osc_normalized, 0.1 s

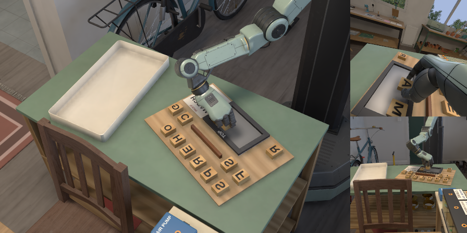R 589 -224 871, -25 17 -95, 51 86 2, 17, tips 19 31 149, 21 81 150, 8 54 76, -13 51 67. Camera 1613 183 2130, -57 -35 -75, -46 88 -6

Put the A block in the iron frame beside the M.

[-0.002, 0.001, -0.002, 0.003, 0.005, 0.006, 0.96, 0.007, 0.003, -0.006, 0.000, 0.000, 0.000, 0.000, 0.000, 0.000, -0.006, 0.007, -0.004]
